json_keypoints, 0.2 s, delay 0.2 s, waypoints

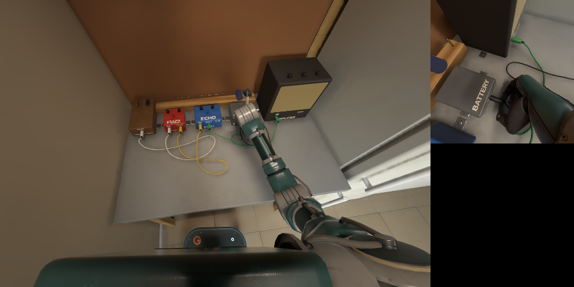R 599 -136 24, 39 43 -82, 9 -90 -43, 0, tips 16 37 105, 19 55 107, 6 44 69, -10 40 61, -21 39 56. Base. Head -1 59. Camera 118 -5 669, 51 -1 -86, -2 -100 0
{"arm": {"points": [552.2, -187.2, 122.6, 597.8, -127.1, 28.7, 599.6, -145.1, 20.2], "thumb": [16.3, 36.9, 105.1], "index": [18.9, 55.3, 107.1], "middle": [6.5, 44.1, 68.8], "ring": [-9.7, 40.3, 61.2], "little": [-20.6, 39.2, 55.6]}, "base": [0.0, 0.0, 0.000], "head": [-0.022, 1.030]}

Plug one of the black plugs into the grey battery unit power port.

{"arm": {"points": [553.9, -186.6, 124.2, 600.6, -124.7, 31.9, 603.0, -146.1, 21.8], "thumb": [17.3, 31.4, 106.5], "index": [18.8, 62.5, 108.2], "middle": [6.5, 43.1, 73.3], "ring": [-9.5, 41.1, 63.9], "little": [-21.0, 39.5, 56.5]}, "base": [0.4, 0.0, 0.002], "head": [-0.033, 1.026]}
